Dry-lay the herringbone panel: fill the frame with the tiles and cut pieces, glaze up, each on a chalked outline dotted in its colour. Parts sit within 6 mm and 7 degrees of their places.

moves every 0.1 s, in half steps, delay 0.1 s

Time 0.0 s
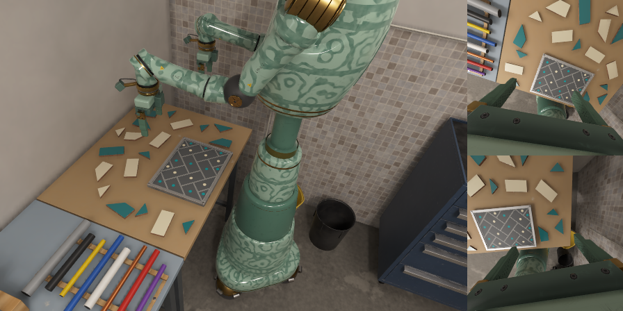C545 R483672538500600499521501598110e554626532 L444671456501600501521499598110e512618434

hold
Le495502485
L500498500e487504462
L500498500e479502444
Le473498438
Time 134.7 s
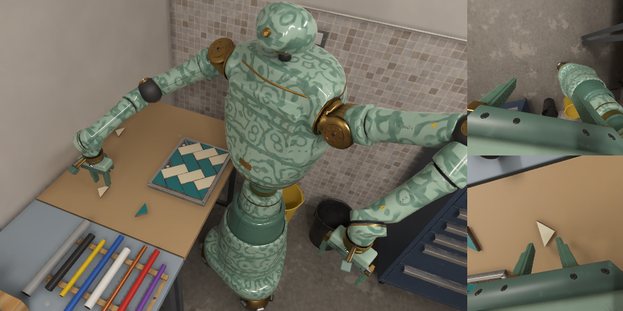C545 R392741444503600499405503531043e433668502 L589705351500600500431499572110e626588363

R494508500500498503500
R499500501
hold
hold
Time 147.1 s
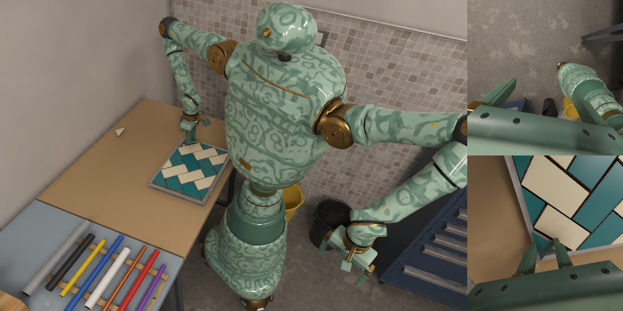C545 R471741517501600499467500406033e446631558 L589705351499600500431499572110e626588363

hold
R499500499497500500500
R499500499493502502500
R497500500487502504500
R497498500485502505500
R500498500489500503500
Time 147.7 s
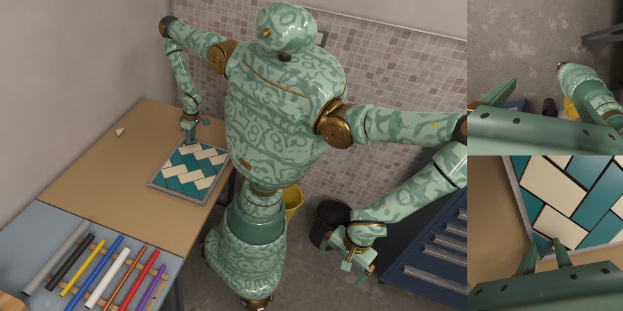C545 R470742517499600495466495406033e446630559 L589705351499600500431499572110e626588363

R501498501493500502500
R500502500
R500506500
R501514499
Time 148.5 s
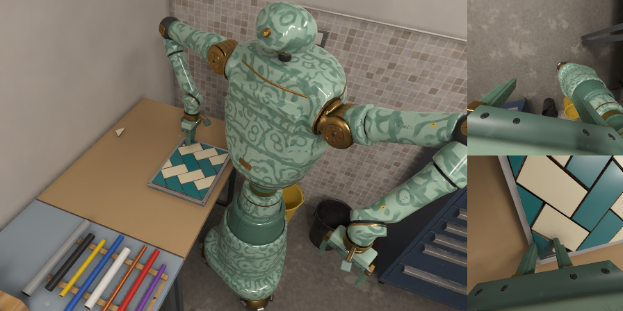C545 R470745517498599488466488407033e446632559 L589705351499600500431499572110e626588363

R500498500
R500484500
R497470500500502500536
R477466500500512500500
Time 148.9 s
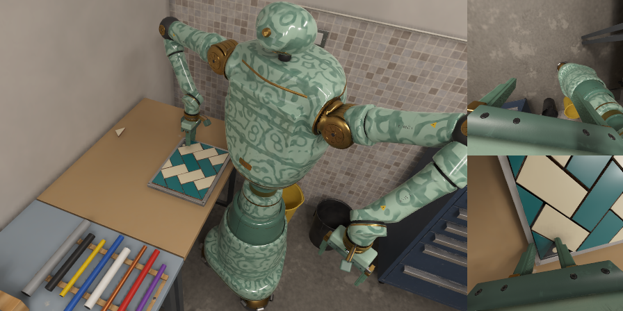C545 R470744517498599489466488407039e446631559 L589705351499600500431499572110e626588363

R452472504500524500500
R425482506503538500500
R403492509504548499500
R386498512504556499500
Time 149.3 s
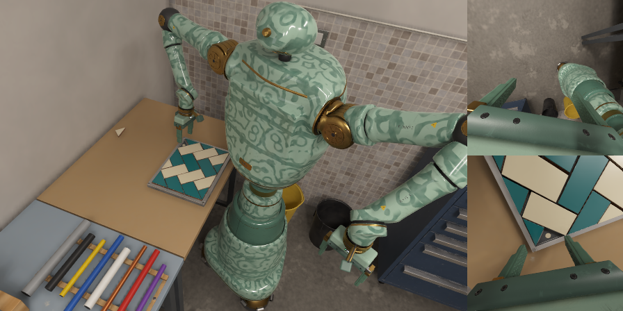C545 R461738517496599490451489413075e446622558 L589705351499600500431499572110e626588363

R379498513503560497500
R376496516503564497500
R376496519504564496500
R377498521503564494500
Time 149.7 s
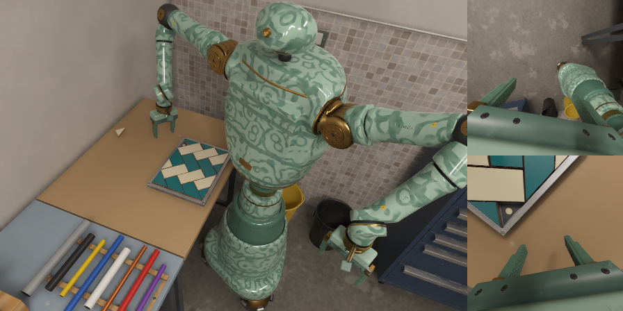C545 R437738521495600495420493441075e445619557 L589705351499600500431499572110e626588363

R377498523501564496500
R379498525501564496500
R380498526500562494500
R392502526500556494500
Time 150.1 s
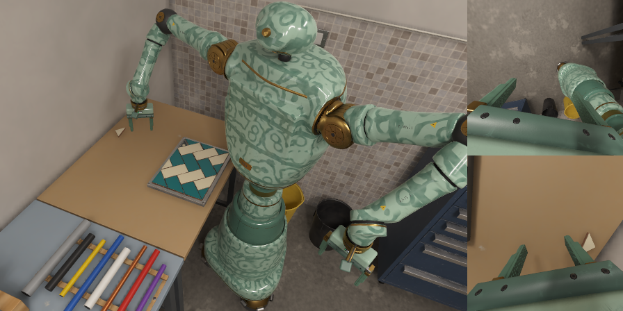C545 R411738526498600499402498482075e444625556 L589705351499600500431499572110e626588363

R407508524501550496500
R432516518501538499500
R456522514500526500500
R479518507500512500500
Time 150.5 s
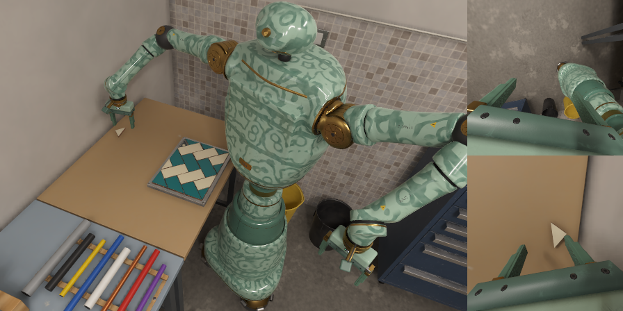C545 R391740531502600499402502517075e443640554 L589704351499600500431499572110e626588363

hold
hold
hold
hold
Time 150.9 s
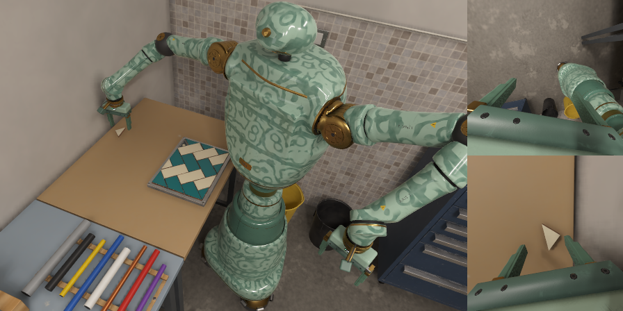C545 R388742532502600499403502523075e443645552 L589704351499600500431499572110e626588363

hold
hold
R499518501
R499534501501500501500e498526487
R497536500e497526486
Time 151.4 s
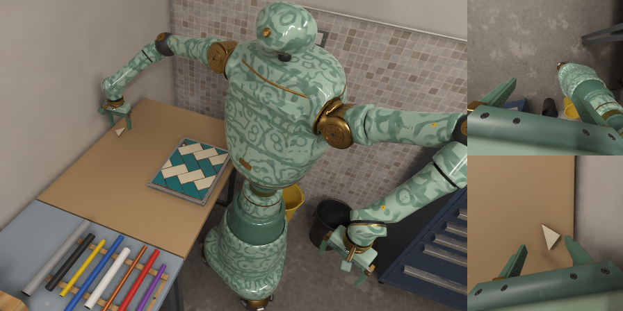C545 R388743532502600499403502523075e443646552 L589705351499600500431499572110e626588363

R497524500
R500516500
R500508500500500500460
R500502500500500500460
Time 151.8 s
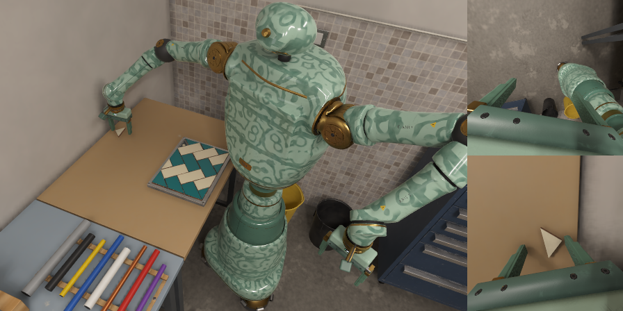C545 R388750532501600500403501522075e442651550 L589704351499600500431499572110e626588363

R500500500500500500462
hold
R500498500
R500484500
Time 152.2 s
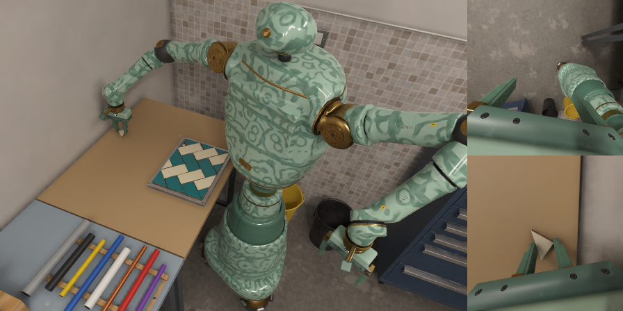C545 R388750532501600500403501523033e442651549 L589705351499600500431499572110e626588363

R503468500500496500500
R513456496500484500500
R527456490500470500500
R544466486500452500500
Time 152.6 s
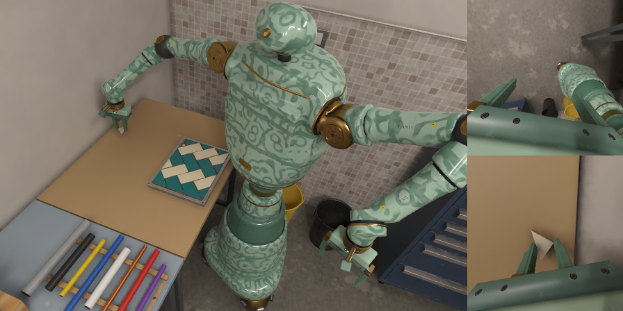C545 R389745531501600500402501518033e442646552 L589704351499600500431499572110e626588363

R555480483500438500500
R563492480501428499500
R568498479501422499500
R570500479500420500500
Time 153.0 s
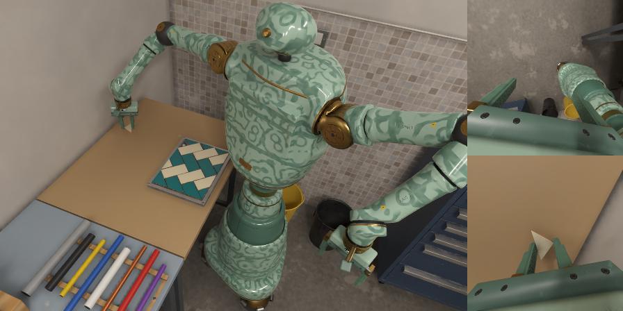C545 R399740528500600501403501476033e443634556 L589705351499600500431499572110e626588363

R569500480500420500500
R569500480501420499500
R570500482501420499500
R569500483501420499500
